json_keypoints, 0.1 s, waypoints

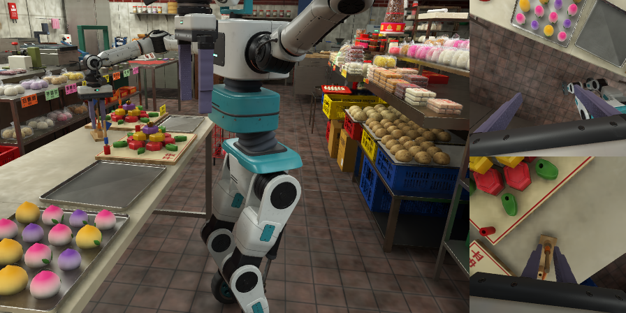R 496 -462 65, 0 0 -100, 98 22 0, 28. L 326 407 323, 0 0 -100, 0 -100 0, 128. Base. Camera 535 1126 467, -36 -87 -34, -93 38 2
{"right": {"points": [495.5, -461.9, 184.7, 472.4, -466.9, 64.6, 519.2, -456.6, 64.7]}, "left": {"points": [325.5, 407.1, 443.4, 325.8, 333.1, 323.4, 325.5, 481.1, 323.4]}, "base": [0.0, 0.0, 0.000]}

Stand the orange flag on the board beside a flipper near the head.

{"right": {"points": [495.5, -461.9, 184.9, 474.9, -466.4, 64.9, 516.9, -457.1, 65.0]}, "base": [-0.6, 0.0, 0.000]}
